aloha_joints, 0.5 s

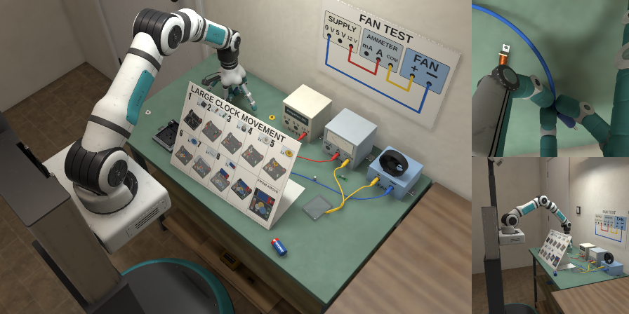R joints -18 57 76 0 47 -5, 667 199 850, 0 -1 -100, 92 39 -1, 6, tips 0 -8 131, 103 -33 138, 9 8 133, -9 8 133, -97 -32 141. Torso joints 727. Base. Camera -138 -749 2051, 40 48 -78, 71 -70 -6
[-0.316, 0.995, 1.335, -0.004, 0.814, -0.080, 0.04, 0.000, -0.008, 0.131, 0.103, -0.033, 0.138, 0.009, 0.008, 0.133, -0.009, 0.008, 0.133, -0.097, -0.032, 0.141, 0.727, 0.000, 0.000, 0.000]

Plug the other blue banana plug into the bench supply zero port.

[-0.285, 0.818, 1.500, -0.006, 0.808, -0.048, 0.00, 0.000, -0.008, 0.130, 0.102, -0.033, 0.138, 0.005, 0.008, 0.131, -0.005, 0.008, 0.131, -0.097, -0.031, 0.142, 0.727, 0.000, 0.000, 0.000]
